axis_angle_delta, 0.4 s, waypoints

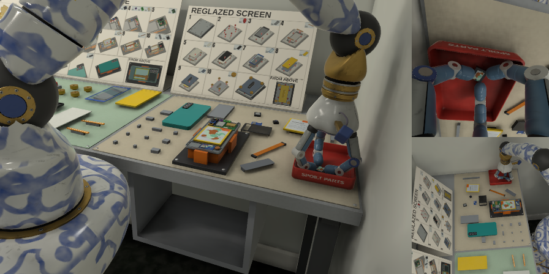R 429 -331 9, -1 5 -100, 14 99 4, 19, tips 0 -18 132, 16 9 133, -15 8 132. Base. Camera -152 -419 324, 78 46 -42, 52 -85 3

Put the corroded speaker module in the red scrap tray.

position: 0.0 0.0 0.0; gripper: 2.4; thumb: 0.0 -0.2 0.0; index: 0.2 0.1 0.0; middle: -0.2 0.1 0.0
base: 0.0 0.0 0.0
